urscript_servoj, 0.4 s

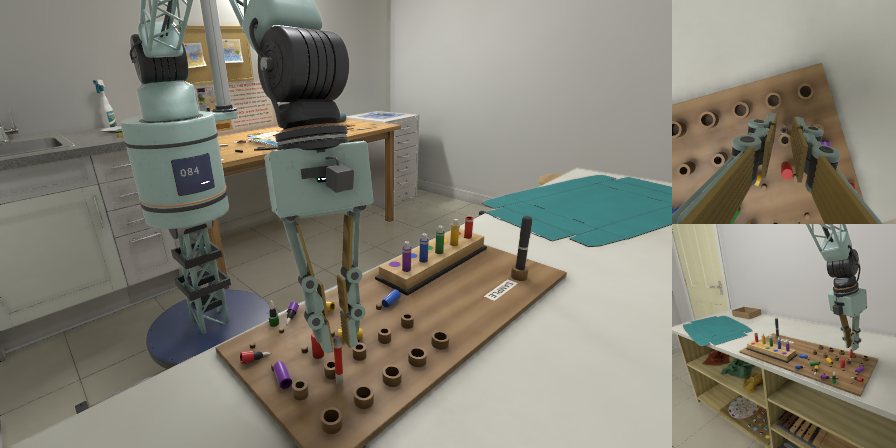R joints 8 61 74 -8 31 22, 1053 -176 103, 24 -10 -97, -41 -91 0, 21. Torso joints 227. Base. Camera 1399 -447 440, -72 58 -39, 64 76 -5
servoj([0.1480, 1.0647, 1.2950, -0.1361, 0.5330, 0.3824])
rq_move(225)
set_torso([0.227])
set_base([0.000, 0.000, 0.0000])

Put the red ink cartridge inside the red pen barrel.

rq_move(243)
set_base([0.000, 0.000, -0.0002])
